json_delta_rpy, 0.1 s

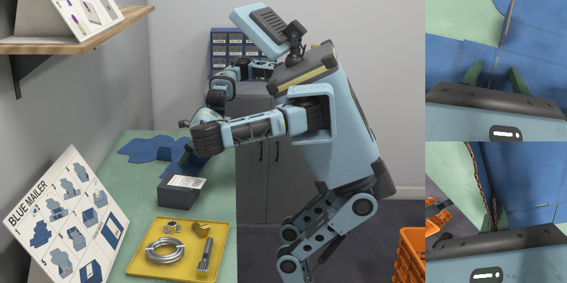R 430 -79 21, 0 -2 -100, 100 -8 0, 8. L 527 99 18, 52 -3 -85, -7 -100 0, 60. Base. Camera 63 1674 751, 20 -91 -37, -98 -21 0

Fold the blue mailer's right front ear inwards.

{"right": {"position": {"x": -0.8, "y": 0.1, "z": 0.4}, "rotation": {"roll": 0.0, "pitch": 0.0, "yaw": -0.2}, "grip": 0.06}, "left": {"position": {"x": 0.1, "y": 0.3, "z": 0.1}}}
